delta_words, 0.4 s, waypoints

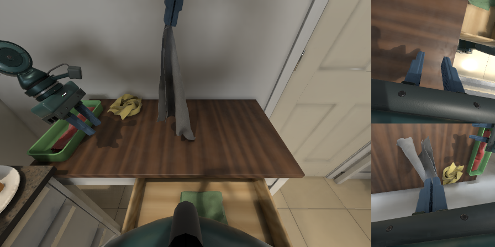R -30 38 361, -28 95 11, -93 -24 -27, 2. L -272 292 313, 43 90 1, 1 1 -100, 30. Base. Head 0 42. Camera 1279, 0 67 74, 100 0 0

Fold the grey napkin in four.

R left 7 up 3 away 3 tipnear 4 cw 15 open 1 L right 0
